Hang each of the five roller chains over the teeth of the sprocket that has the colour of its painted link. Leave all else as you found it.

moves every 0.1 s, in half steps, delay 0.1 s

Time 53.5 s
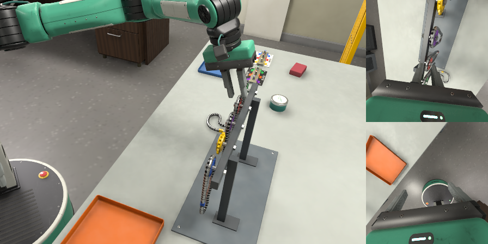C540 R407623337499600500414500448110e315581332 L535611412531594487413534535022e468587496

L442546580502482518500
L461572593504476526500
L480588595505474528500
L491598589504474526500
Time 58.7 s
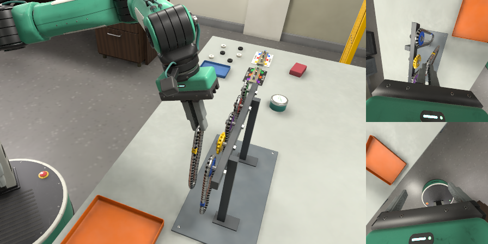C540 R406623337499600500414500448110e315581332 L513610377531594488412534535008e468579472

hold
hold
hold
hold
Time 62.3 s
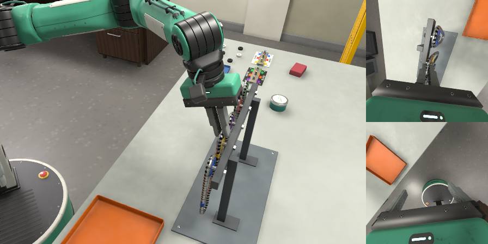C540 R407623337499600500414500448110e315581332 L525612376532594487413534534008e467580466

hold
hold
hold
L496496501500502500514
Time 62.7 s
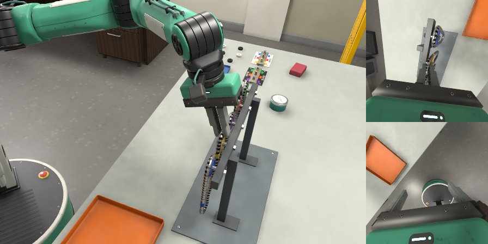C540 R407623337499600500414500448110e315581332 L525613376532594487413534534008e467580466

hold
hold
hold
L494496502
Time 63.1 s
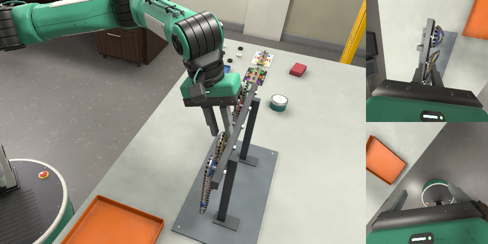C540 R406623337499600500414500448110e315581332 L525612376531594487413534535022e467580466

L484486509
L470474516
L445474531
L419484543
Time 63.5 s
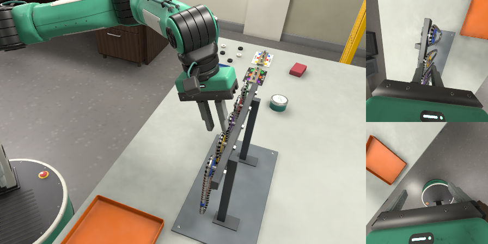C540 R407623337499600500414499448110e315581332 L521609378532594487413534535022e467579468

L408492553e504504570
L406494554
L414494547
L429494540
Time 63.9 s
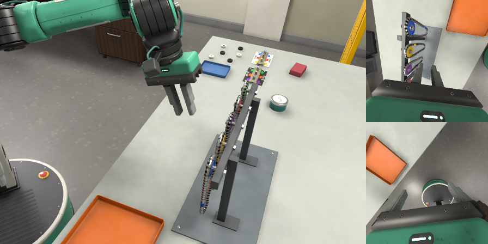C540 R406623338499600500414500448110e315581332 L503608389532594487413535535022e468580483

L450496527
L470496516
L485498507
hold
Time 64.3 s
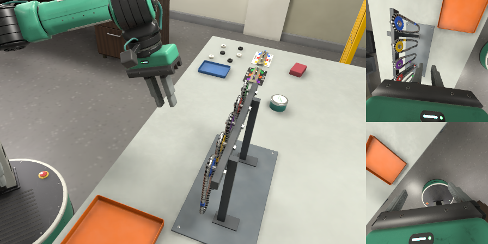C540 R406623337499600500414500448110e315581332 L494608394532594487413534535022e468582490

hold
hold
hold
hold
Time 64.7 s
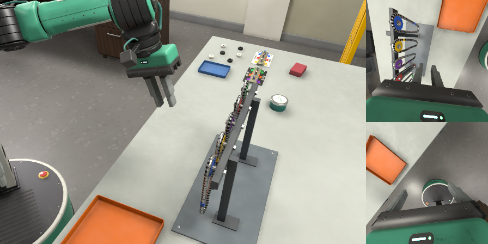C540 R407623338499600500414499448110e315581332 L494608394532594487413534535022e468582490

hold
hold
hold
hold
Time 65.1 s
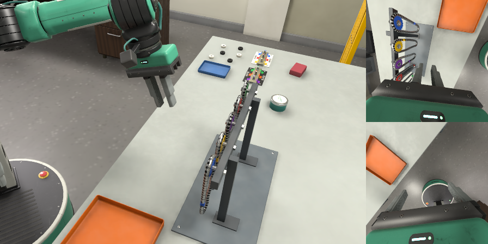C540 R407623338499600500414500448110e315581332 L494608394531594487413534535022e468582490

done
